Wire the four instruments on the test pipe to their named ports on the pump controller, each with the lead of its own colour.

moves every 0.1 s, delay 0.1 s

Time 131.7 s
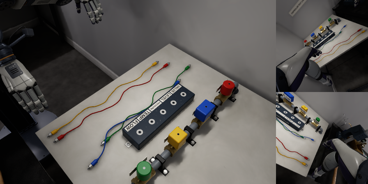C550 R413640365500600500568500427096t515488623i521606624m504606625r487607622l472604602e335597327 L445625466500600500432500573096t515512623i521394624m504394625r487393622l472396602e400634535

hold
Lm500502500
Li498500500m500519499r500511501l500502501
Li496500500m500544485r500542494l502524507
Li495500500m501555462r502563467l506554496
Lm502541456r503551448l507561468
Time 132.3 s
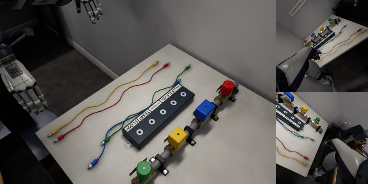C550 R413640365500600500568500427096t515488623i521606624m504606625r487607622l472604602e335597327 L445625466500600500432500573086t515512623i518395624m504428617r487423620l473411608e400634535

Li498500500m502517469r502523457l505538455
Ll501511465
Lm500501494l500500486
Lm500500496r500500498l500499494
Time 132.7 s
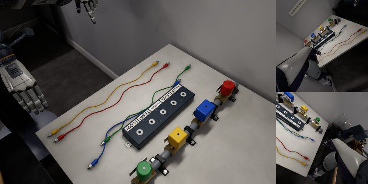C550 R413640365500600500568500427096t515488623i521606624m504606625r487607622l472604602e335597327 L445625466500600500432500573072t515512623i516395624m506456578r490461571l478462564e400634535

Rm500498500 Lr500500498
Ri498500500m500481499r500489501l500498501 Lr500500498
Ri496500500m500456485r500458494l502476507 Lr500500498
Ri495500500m502445462r502437467l506446496
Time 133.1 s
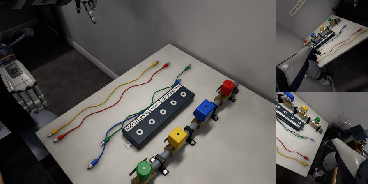C550 R413640365500600500568500427096t515488623i520606624m504594625r487599622l472602603e335597327 L445625466500600500432500573072t515512623i515395624m506456575r490461568l478461560e400634535

Rm502459456r503450448l507439468 Lr500500498
Ri498500500m502483469r502477457l505462455 Lr500499499
Rl501489465 Lr500499499
Rm500499494l500500486
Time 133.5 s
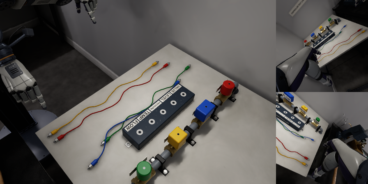C550 R413640365500600500568500427071t515488623i516605624m506544579r490540572l479538570e335597327 L445625466500600500432500573072t515512623i515395624m506456575r490460567l478461560e400634535

Rm500500496r500500498l500501494
Rm500500497r500500498
Rr500500498 L502502500500499500500
Rr500500498 L505504500499498501500e501504497
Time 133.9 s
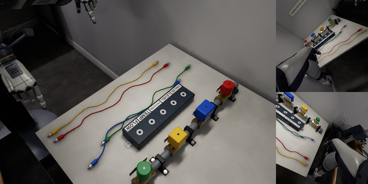C550 R413640365500600500568500427072t515488623i515605624m506544575r490539569l478539561e335597327 L445625466500600500432500573072t515512623i515395624m506456575r490460566l478461560e400634535

L509507500499497501500e502508495
Rr500500498 L513510500498496502500e502510494
Rr500501499 L516513500498495502500e503513491
Rr500501499 L518517498498494503500e504517489
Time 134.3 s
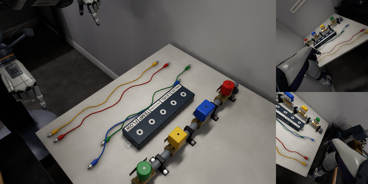C550 R413640365500600500568500427072t515488623i515605624m506544575r490539567l478539560e335597327 L448628466498600498428500570072t515512623i515395624m506456575r490460566l478461560e400636533

L520520496498494503500e505519486
L523524493498493503500e506521483
L524527490498493503500e507522480
L525530486499493504500e509522477
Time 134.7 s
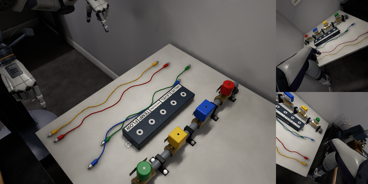C550 R413640365500600500568500427072t515488623i515605624m506544575r490540566l478539560e335597327 L457636463494600495423498563072t515512623i515394624m506456575r490460566l478461560e402643528

L525531481500494504500e512522473
L524532476501495504500e513522470
L523533470502496503500e514521466
L522532464503497502500e516518463
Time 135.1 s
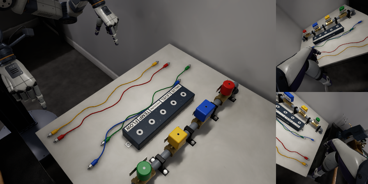C550 R413640365500600500568500427072t515488623i515605624m506544575r490540566l478539560e335597327 L466649455488599494418493557072t515512623i515394624m506456575r490460566l478461560e407651518

L520530458504498501500e517516461
L518527454505499500500e519512459
L517522451507500498500e519509458
L515517449508501497500e519505457
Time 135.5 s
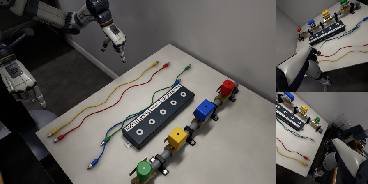C550 R413640365500600500568500427072t515488623i515605624m506544575r490540566l478539560e335597327 L474661439486599500417488554072t515512623i515394624m506456575r490460566l478461560e414658502

L512511448508502495500e519501457
L510506448508503493500e518498458
L509501449509503491500e517495459
L509496452509503490500e516491461
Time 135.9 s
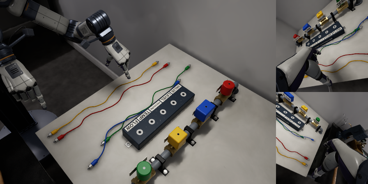C550 R413640365500600500568500427072t515488623i515605624m506544575r490540566l478539560e335597327 L479665419493599512418487555072t515512623i515394624m506456575r490460566l478461560e421658485

L507492456509503490500e515489464
L506489459508503489500e513488467
L505487464507502489500e511487471
L505486468506502489500e509487475
